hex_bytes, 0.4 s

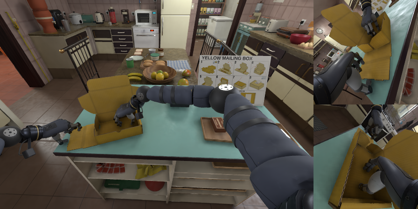R -164 517 466, -3 99 12, -100 -3 -4, 46, tips 14 16 124, 24 76 125, 6 77 125, -10 40 66, -21 39 59. L -408 524 392, 14 95 30, -66 31 -68, 35, tips 15 -12 112, 15 -81 113, 6 -43 75, -10 -40 66, -22 -39 60. Base. Head -19 40. Camera 536, 0 64 77, 100 0 0

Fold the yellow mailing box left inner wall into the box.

800800800800800800AA180D80C80180080080080080080080080080080080080085F743824800800800A19800800800800800800800800800800800800800800800800800803800800
